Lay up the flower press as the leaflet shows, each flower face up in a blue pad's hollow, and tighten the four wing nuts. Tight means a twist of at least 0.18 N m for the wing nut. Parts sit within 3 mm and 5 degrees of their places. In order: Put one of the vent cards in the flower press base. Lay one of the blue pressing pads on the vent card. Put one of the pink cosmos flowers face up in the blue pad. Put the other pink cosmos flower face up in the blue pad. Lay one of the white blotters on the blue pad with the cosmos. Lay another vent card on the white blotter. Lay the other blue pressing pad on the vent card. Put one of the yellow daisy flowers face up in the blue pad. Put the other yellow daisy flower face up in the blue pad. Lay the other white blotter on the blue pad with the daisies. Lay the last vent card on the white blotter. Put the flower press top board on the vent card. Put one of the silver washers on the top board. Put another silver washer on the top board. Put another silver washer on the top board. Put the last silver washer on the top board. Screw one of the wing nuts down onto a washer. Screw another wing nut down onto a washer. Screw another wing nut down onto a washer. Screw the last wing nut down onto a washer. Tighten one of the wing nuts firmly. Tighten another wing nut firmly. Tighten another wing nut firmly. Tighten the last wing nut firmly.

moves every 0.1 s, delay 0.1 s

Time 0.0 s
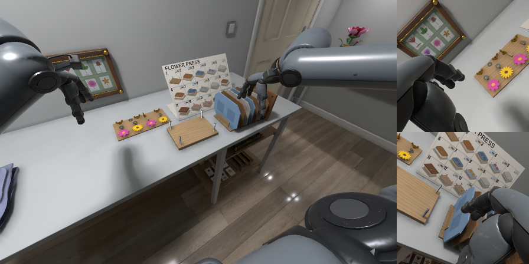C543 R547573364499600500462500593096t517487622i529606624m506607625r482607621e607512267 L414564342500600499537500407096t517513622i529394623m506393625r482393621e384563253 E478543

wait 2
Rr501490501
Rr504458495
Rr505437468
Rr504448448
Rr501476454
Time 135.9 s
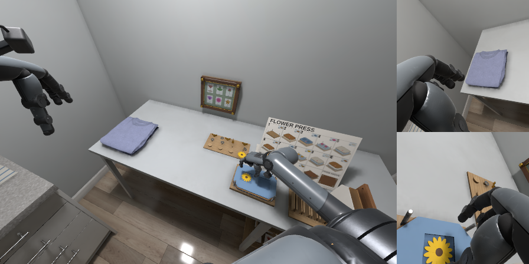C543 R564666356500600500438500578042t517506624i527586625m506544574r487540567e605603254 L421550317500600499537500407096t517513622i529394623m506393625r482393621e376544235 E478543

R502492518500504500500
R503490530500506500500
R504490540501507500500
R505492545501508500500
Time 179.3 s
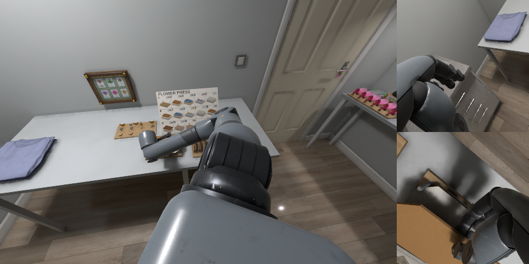C544 R446666391488545588508589455009t516535622i525561625m506560624r486543556e525585348 L381549229500600499594500465096t517513622i529394623m506393625r482393621e412544141 E430545

R501516495
R501516495
R501513496t500499501r500499502
R500511495
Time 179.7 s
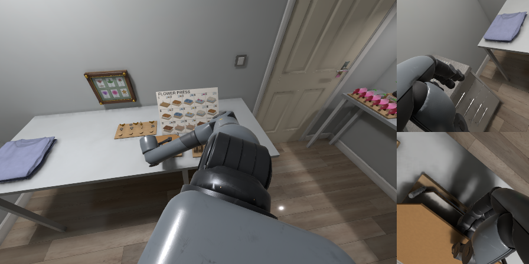C544 R446672389488545588508589455009t517535622i525561624m506561624r486543556e524589346 L381549229500600499594500465096t517513622i529394623m506393625r482393621e412544141 E430545

R501507494
R501504492
R501502491r500500501
R501501490
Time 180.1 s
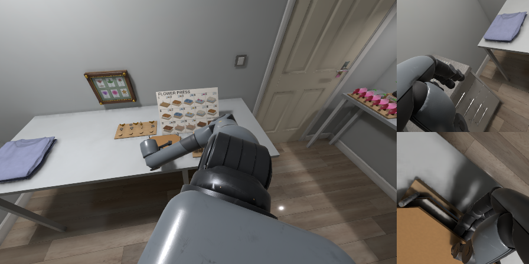C544 R446675386488545588508589455010t516534623i525561624m506561624r487542558e523591345 L381549229500600499594500465096t517513622i529394623m506393625r482393621e412544141 E430545

R502496489
R502487487t500499500r500499504
R502480487t500498500r500499505
R501478488r500498506
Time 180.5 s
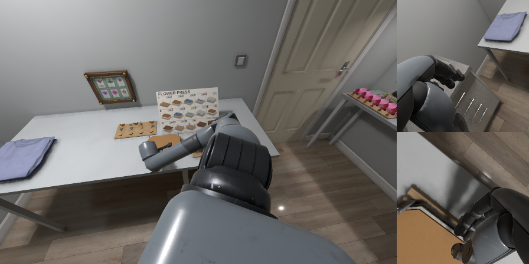C544 R447672381488546588508589455011t516534623i525561624m506561624r487542561e525590346 L381549229500600499594499465096t517513622i529394623m506393625r482393621e412544141 E430545

R501483492r500499504
R501492497m500501500
Rr500500501
Rr500500501
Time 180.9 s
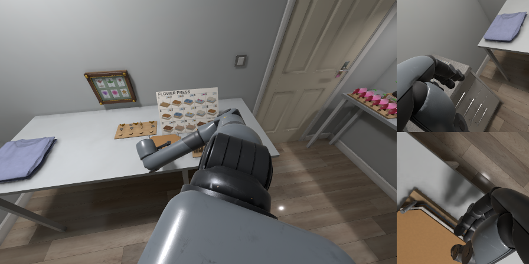C544 R447666378488545588508589455012t516532623i525561624m506561624r487540566e528586347 L381549229500600499594500465096t517513622i529394623m506393625r482393621e412544141 E430545

hold
R503495501499502501500t501496500i500504500m500504500
R509487504497505502500
R517476507495508504500
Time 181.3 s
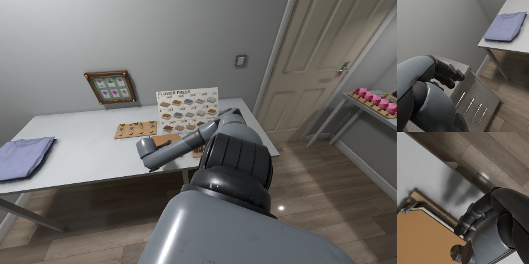C544 R449665379490547588506588454016t517531623i525563624m506564624r487540566e528586347 L381549229500600499594499465096t517513622i529394623m506393625r482393621e412544141 E430545

R525466510492512506500i500502500
R529461511491514508500e530455505
R531462512491514508500
R531467512491514507500
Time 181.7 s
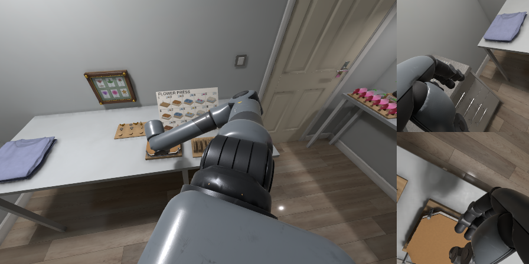C544 R460650383500556583489582444020t517529623i525566624m506566624r487540566e538571350 L381549229500600499594499465096t517513622i529394623m506393625r482393621e412544141 E430545

R529473511491514507500e521454495 Le500500500
R529479510491514507500e526476488 Le500500500
R532485512490514507500
R537489515491514507500
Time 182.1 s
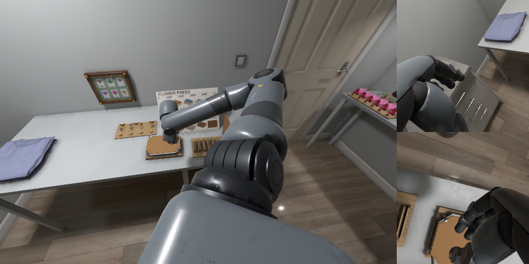C544 R474640387509568573468571438021t517529623i525566624m506566624r487540566e550553347 L381550229500600499594499465096t517513622i529394623m506393625r482393621e412544141 E430545

R539493517491515507500
R540496517491515507500e528525477
R539498515491514507500e524526477
R538500514491514507500e518520480
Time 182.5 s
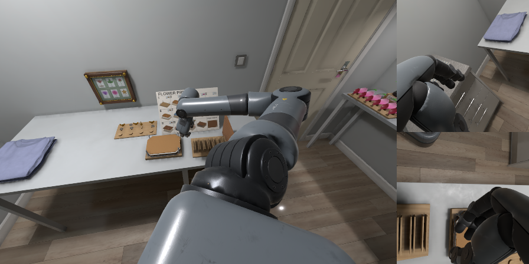C544 R491637394515579559446557438021t517529623i525566624m506566624r487540566e564560337 L381549229500600499594499465096t517513622i529394623m506393625r482393621e412544141 E430545

R538500515491515507500
R539499516491515507500e509519485
R539499515491514507500e506522486
R539500514490514507500
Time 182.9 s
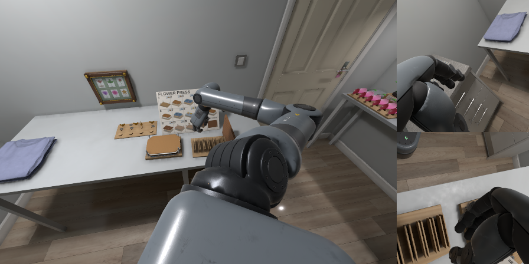C544 R508637400517589543427541445021t517529623i525566624m506566624r487540566e570569329 L381549229500600499594499465096t517513622i529394623m506393625r482393621e412544141 E430545

R538501515490515507500
R536501515491515507500
R535502514491514507500
R535503513491514507500
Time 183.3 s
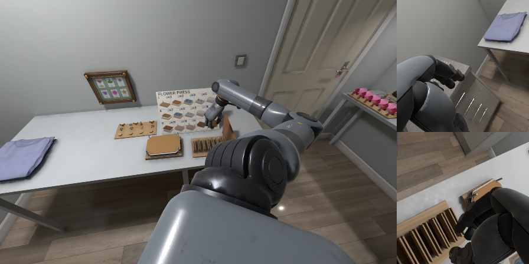C544 R524638406514596526413524458021t517529623i525566624m506566624r487540566e571574326 L381549229500600499594500465096t517513622i529394623m506393625r482393621e412544141 E430545

R534504513491514507500
R533506513491515507500
R532506513491515507500
R529506512491513506500
